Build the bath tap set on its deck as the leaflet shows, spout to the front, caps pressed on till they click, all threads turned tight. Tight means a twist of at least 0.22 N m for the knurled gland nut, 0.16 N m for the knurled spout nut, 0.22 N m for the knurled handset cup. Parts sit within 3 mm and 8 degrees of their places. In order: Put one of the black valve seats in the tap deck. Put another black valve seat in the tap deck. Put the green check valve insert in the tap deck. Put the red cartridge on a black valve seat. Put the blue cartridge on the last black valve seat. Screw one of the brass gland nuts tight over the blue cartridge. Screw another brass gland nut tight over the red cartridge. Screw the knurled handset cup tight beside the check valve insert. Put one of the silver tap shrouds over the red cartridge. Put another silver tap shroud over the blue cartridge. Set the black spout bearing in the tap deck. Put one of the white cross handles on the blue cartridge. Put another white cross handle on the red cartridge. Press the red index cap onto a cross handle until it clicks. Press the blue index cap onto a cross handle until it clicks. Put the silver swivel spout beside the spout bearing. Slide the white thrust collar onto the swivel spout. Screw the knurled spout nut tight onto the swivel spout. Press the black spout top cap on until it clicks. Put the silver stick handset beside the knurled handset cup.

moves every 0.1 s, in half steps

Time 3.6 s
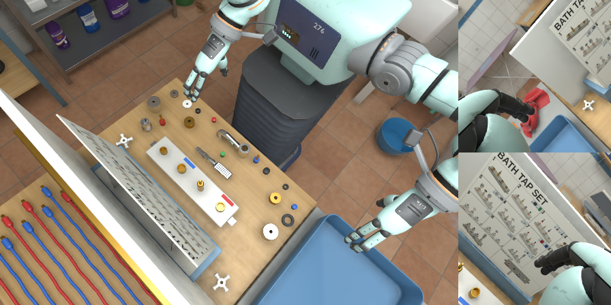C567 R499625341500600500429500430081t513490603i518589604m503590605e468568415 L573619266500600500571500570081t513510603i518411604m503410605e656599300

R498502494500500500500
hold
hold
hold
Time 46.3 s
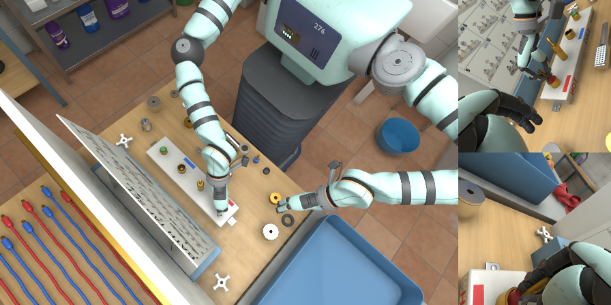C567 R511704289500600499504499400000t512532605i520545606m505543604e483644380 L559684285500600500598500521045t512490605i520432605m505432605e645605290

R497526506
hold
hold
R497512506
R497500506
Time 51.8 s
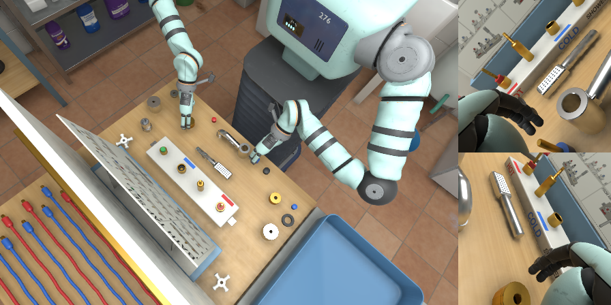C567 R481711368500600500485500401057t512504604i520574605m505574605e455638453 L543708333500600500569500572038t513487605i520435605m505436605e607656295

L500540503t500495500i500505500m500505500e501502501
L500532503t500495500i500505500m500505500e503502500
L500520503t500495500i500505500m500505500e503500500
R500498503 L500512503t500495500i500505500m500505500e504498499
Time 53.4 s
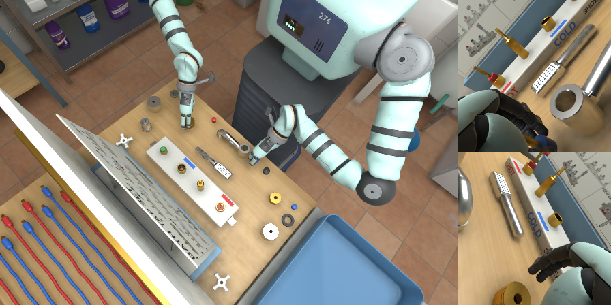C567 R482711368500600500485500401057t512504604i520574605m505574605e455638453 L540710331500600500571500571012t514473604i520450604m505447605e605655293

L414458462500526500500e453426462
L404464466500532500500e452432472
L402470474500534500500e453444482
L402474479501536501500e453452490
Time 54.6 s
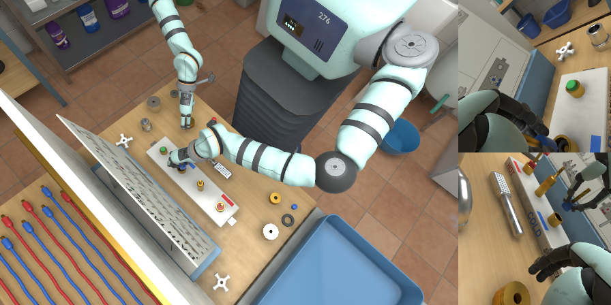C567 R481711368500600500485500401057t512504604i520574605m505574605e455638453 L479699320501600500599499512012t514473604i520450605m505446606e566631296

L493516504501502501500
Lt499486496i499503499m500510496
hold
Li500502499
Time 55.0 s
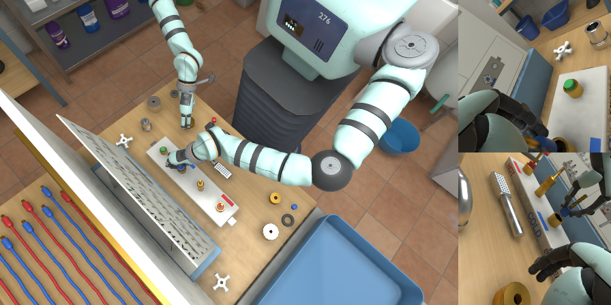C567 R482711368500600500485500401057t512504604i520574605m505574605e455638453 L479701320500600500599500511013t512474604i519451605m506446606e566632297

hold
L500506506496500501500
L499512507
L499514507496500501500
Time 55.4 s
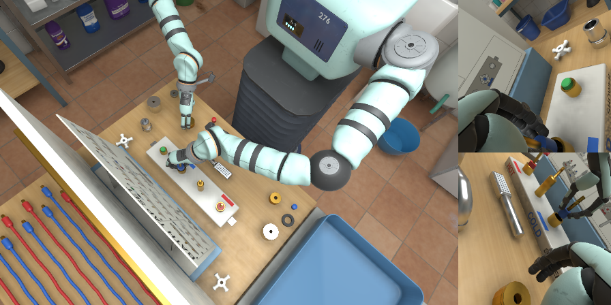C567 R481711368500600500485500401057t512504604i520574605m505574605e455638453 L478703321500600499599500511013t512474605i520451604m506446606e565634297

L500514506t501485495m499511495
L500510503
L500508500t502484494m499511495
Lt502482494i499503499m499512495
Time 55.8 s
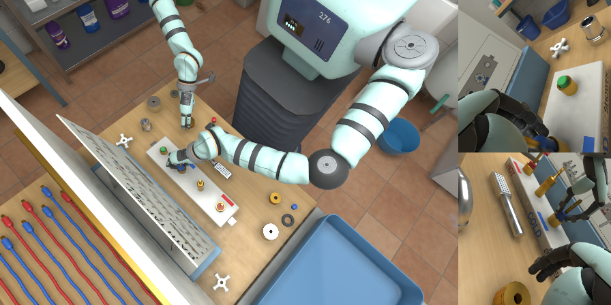C567 R482711368500600500485500401057t512504604i520574605m505574605e455638453 L478704321499600497599501511013t512474604i520451604m506446605e565635298

Lt502480493i499504499m499513494
Lt502479492i499505499m499514494
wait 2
L500508500
L500512500
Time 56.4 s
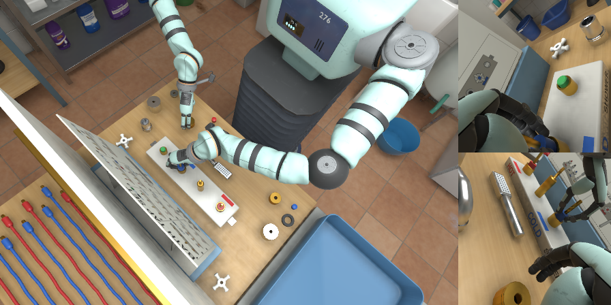C567 R482711368500600500485500401057t512504604i520574605m505574605e455638453 L478705321499600497599501511012t512474604i520451605m506447605e565635298

L500514500
L500514500
hold
hold
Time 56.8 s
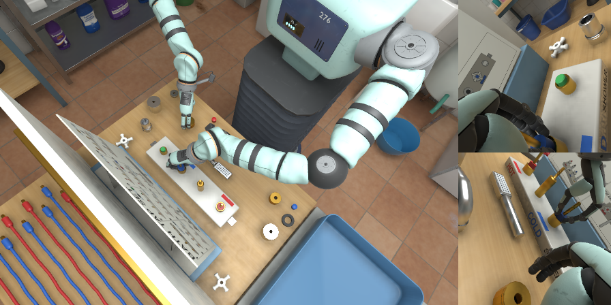C567 R482711368500600500485500401057t512504604i520574605m505574605e455638453 L478706321499600497599501511012t513474604i520451605m506447605e565636298

hold
Lt501489497i499502499m499507497
L500506500500498500500t500501500i500501500m500501500
L500504500i500499500m500499500
L500502500t500501500i500498500m500498500
L500494500501502499500t500501500i500497500m500498500
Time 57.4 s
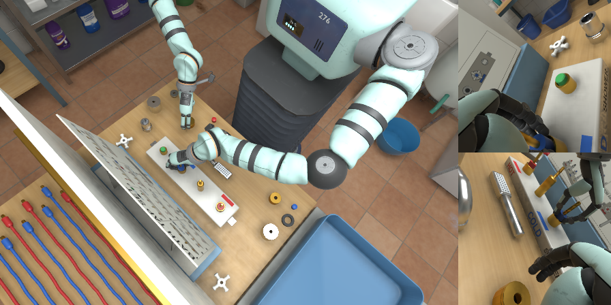C567 R481711368500600500485500401057t512504604i520574605m505574605e455638453 L478706321499600498599501512016t513476604i520450605m505445605e565636298

L501486499t499502500i500497500m500497500
L501480499501500499500t499503500i500497500e503480489
L501478499501500499500i500498500m500499500e503478489
L500486500501500499500i500497500
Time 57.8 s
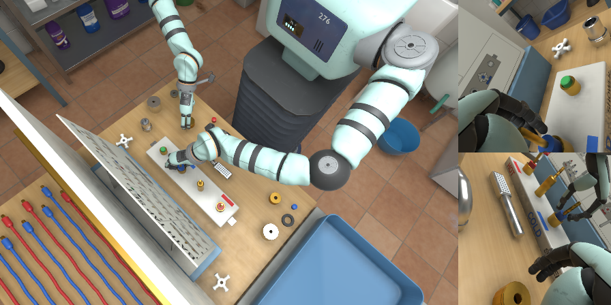C567 R481711368500600500485500401057t512504604i520574605m505574605e455638453 L478703320500600499599500511022t513479605i520446605m505442605e565633297

Li500497500
hold
hold
Lt500496500i500502500m500503500
L500500503500498500500t500494500i500504500m500505500
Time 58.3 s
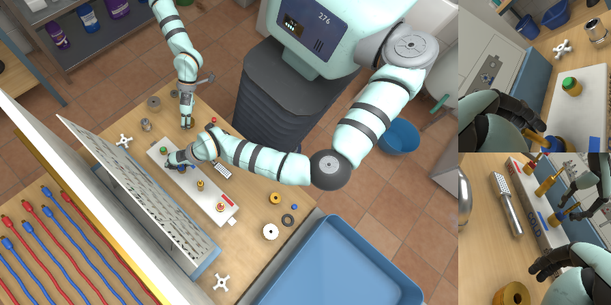C567 R481711368500600500485500401057t512504604i520574605m505574605e455638453 L478702320500600499599500511021t512478605i520444605m505444605e565632297

Lm500505500
L500498503500502500500t500495500i500504500m500505500
Lt500495500i500504500m500505500
L500500503500500500500i500504500m500505500
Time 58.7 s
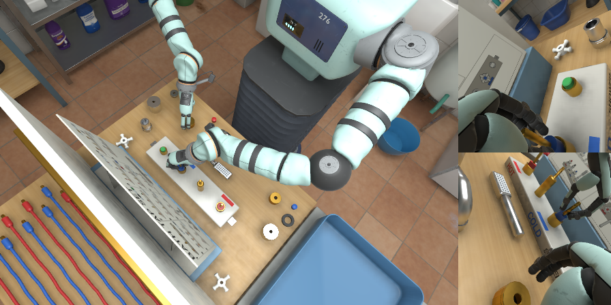C567 R481711368500600500485500401057t512504604i520574605m505574605e455638453 L478702320500600500599500511009t513472605i520449605m505450605e565632297

Lt500495500i500504500m500505500
L500500503t500495500i500504500m500505500
L501506501t500495500i500504500m500505500
L501512501t500500499i499505500m500505500
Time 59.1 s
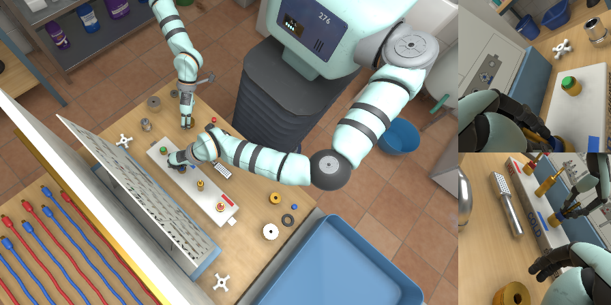C567 R482711368500600500485500401057t512504604i520574605m505574605e455638453 L478703320500600500599500511001t512469605i521453605m505456605e565633297

L501518501t500501499i499505500
L503522503t500496499i499501500m500501500
L504526501t501490498i499501499m500501499
L504526501t501486496i499502498m500502498
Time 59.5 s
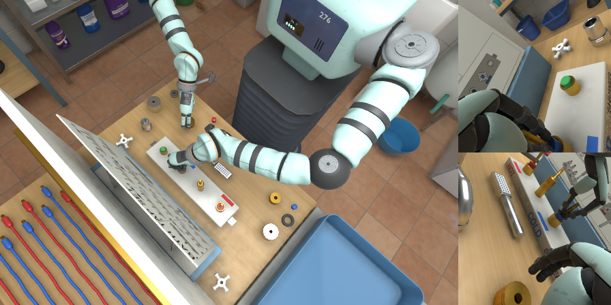C567 R482711368500600500485500401057t512504604i520574605m505574605e455638453 L478704320499600500599501511001t512469605i520455605m505457605e565634297

Lt502485495i499503498m500503498
hold
hold
hold
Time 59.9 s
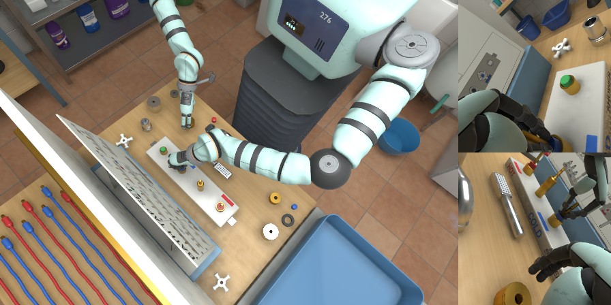C567 R482711368500600500485500401057t512504604i520574605m505574605e455638453 L478704320499600500599501511000t512469605i520455604m506457604e565634298

R497512500t500505500i500495500m500495500 L501510501t501493498i500502499m500502499
R499522501 L501500501t500499500i500499500m500500501
R499524501t500505500i500495500m500495500 L500498503t500502500m500499500
R500522503t500504500i500495500m500495500 L500498503t500502500i500498500m500498500
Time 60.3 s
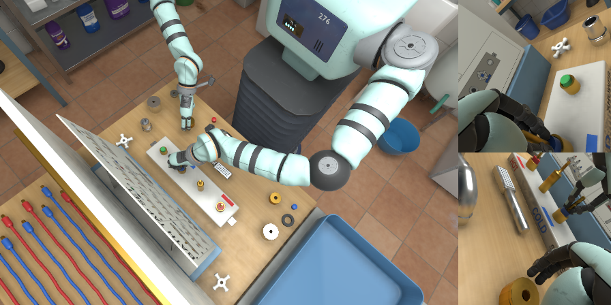C567 R481716368500600500485500401048t512509605i520569605m505569605e456641453 L478704320500600500599500511002t512470605i520454604m506456605e565634297

R501516504500502500500t500504500i500495500m500495500 Lt500503500i500497500m500497500
R501510504t500504500i500495500m500495500 L500494503t500503500i500497500m500496500
R500504503t500504500i500495500m500495500 L500476503t500509499i500491500m500488500
Rt500504500i500495500m500495500 L503456503t500513499i500486501m500483500
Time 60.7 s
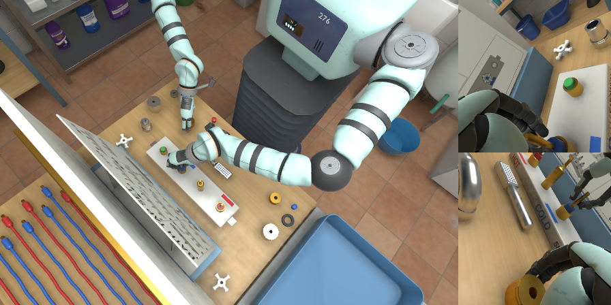C567 R482718368500600500484500401037t512513605i520563605m505563605e457643453 L479700320500600500599500511014t512475605i520448604m506449604e565632297

Rt500504500i500500499m500496500 L514434500t500516500i500481501m500481501
Rt500504500i500501500m500496500 L528422494t500517500i500480501m500482501
Rt500501500i500499500m500500501 L559442486500498500500t500513500m500487500e556454457
Rt501509499i499494500m500496499 L589472478500494500500m500492500
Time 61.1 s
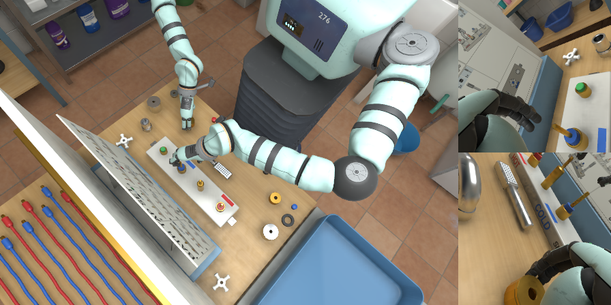C567 R482718368500600500484500401035t513514605i520563605m505562606e457643453 L488687317499600499599501513053t512493605i520427606m506428605e572623290

Rt501516496i499490498m500493497 L603496476501492499500
R501496501t501519496i499490498m500491497 L606508476500494497500
R500480500t501519496i499489498m500490497 L606516476500492497500
R497460494 L605520474501492499500
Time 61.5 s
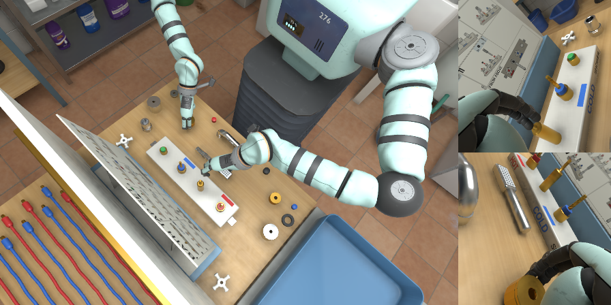C567 R482715367500600500484500401032t512516604i520561605m506560605e457642453 L511689311500600500598500519056t512495604i520426606m506426605e593622282

R497440472 L605524474500492500500
R496426445 L603526476499490499500
R495424428t502522494i499489497 L603530476500490497500e598492501
R494428421t503523494m499490497 L600534476501492499500e595486507
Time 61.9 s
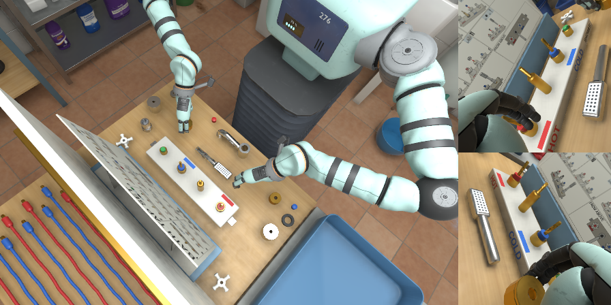C567 R481700354500600500484500401031t512516604i520560605m506560605e453635444 L534696305500600500597500525057t512495604i520426606m506426605e615623281

R494434418 L596538477500492500500
R494436415e497464412 L592542478499492499500
R494440412 L582546483
R494444412 L565546486501496499500
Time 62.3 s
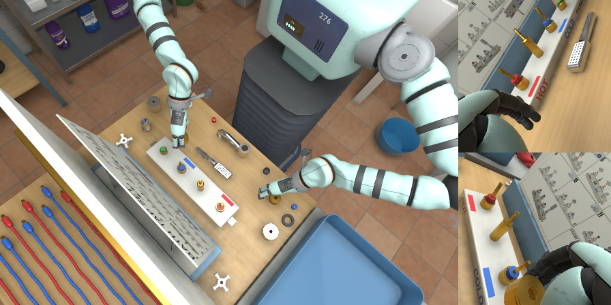C567 R479686334500600501484501401031t513516604i521560605m505560605e452627427 L553706300500600500596500530057t512495604i520426606m506426605e633622285

R494456418 L540540491
R494472429 L520530497
R496492453 L507516501
R498510479
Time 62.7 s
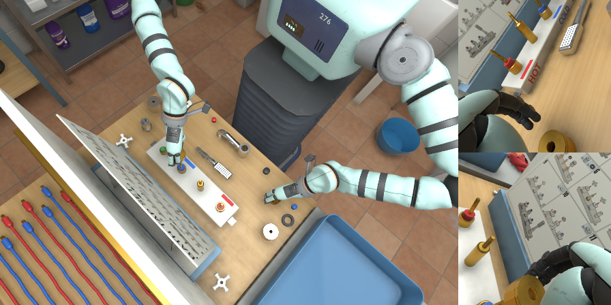C567 R479683321500600501484501401031t513516604i521560605m505560605e455624413 L558711298500600500595500531057t512495604i520426606m506426605e637625286

R499510496
hold
hold
R500500503
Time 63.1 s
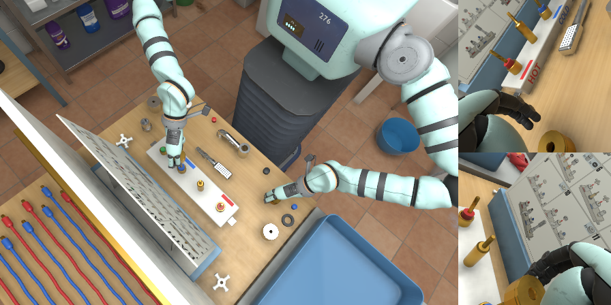C567 R478684320500600500484500401031t513516604i521560605m505560605e456625412 L557711299500600500595500531057t512495604i520426606m506426605e636625286

hold
R500498503 L500498503
R500506503
R500522503
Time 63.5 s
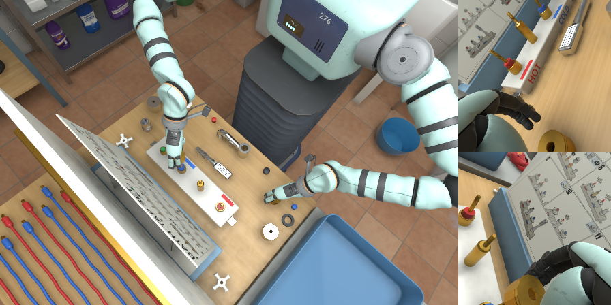C567 R478685320500600500484500401031t513516604i521560605m505560605e456626412 L558711299500600500595500531057t512495604i520426606m506426605e636625286

R501534504500498503500
R501542504
R500542503500500500500
R500536503
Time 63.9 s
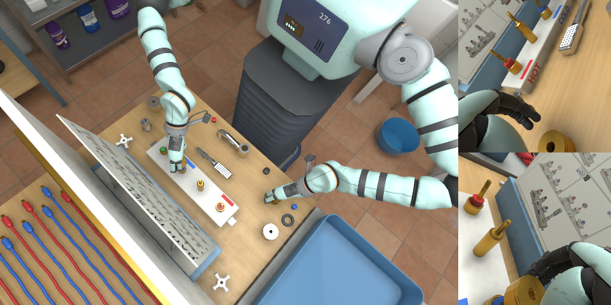C567 R479695320499600501484501401031t513516604i521560605m505560605e458632412 L557711299500600500595500531057t512495604i520426606m506426605e636625286

R500524503
R501514504
R501506504
hold
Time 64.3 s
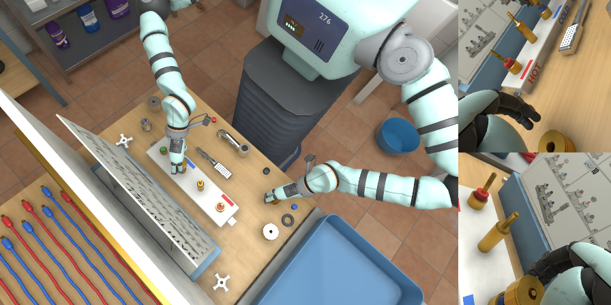C567 R479698320499600501484501401031t513516604i521560605m505560605e459634412 L557711299500600500595500531057t512495604i520426606m506426605e636625286

hold
R500498503
hold
R499506501
R497520500500500497500
R499530501t501522494i498488497
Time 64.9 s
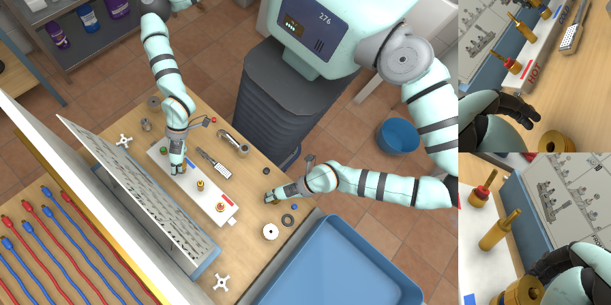C567 R478700320500600501484501401031t513516604i521560605m505560605e459636411 L558711299500600500595500531057t512495604i520426606m506426605e636625286

R499532501
R499526501
R500516503
R500508503
